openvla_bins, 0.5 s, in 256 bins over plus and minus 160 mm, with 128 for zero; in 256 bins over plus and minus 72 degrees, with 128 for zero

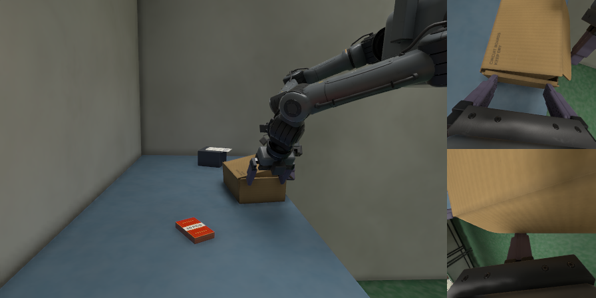R 231 96 983, -1 95 -31, -13 30 94, 0. L 128 91 856, -15 68 72, 98 -1 21, 94. Base. Camera 325, 3 -98 -18

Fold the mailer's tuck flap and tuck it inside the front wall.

109 103 117 142 128 129 4 128 128 128 128 128 128 255 128 128 128
